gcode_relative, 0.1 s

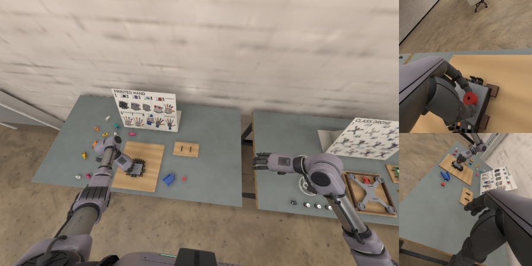R 340 -300 299, 0 0 -100, 18 98 0, 96, tips 15 -12 123, 26 105 124, 5 106 125, -16 106 122, -40 102 103. L 301 473 49, 1 -1 -100, 63 78 0, 10, tips 15 -29 124, 22 -63 126, 5 -44 63, -12 -43 56, -28 -40 50. Base. Camera 218 6 944, 39 4 -92, 11 -99 0

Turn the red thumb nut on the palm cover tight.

T2 G91 G1 X0.0 Y0.1 Z1.2 A0.0 B0.0 C0.0 S10.0
T2 M100 (thumb) -0.6 0.4 1.2
